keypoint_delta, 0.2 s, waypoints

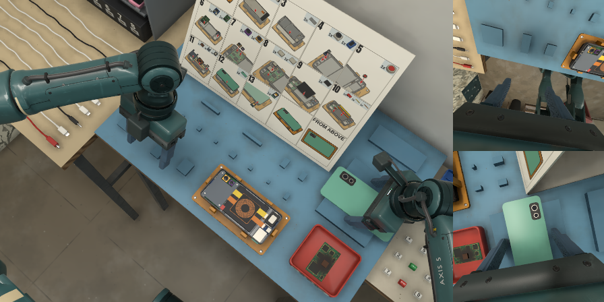R 285 835 197, -26 94 21, 63 0 78, 90. L -141 738 274, -22 94 -27, 77 0 -64, 70. Base. Camera 861, 1 94 34, 100 -1 0

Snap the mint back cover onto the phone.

R500501500504500505496500495 L500500500500500500500500500 B500500500
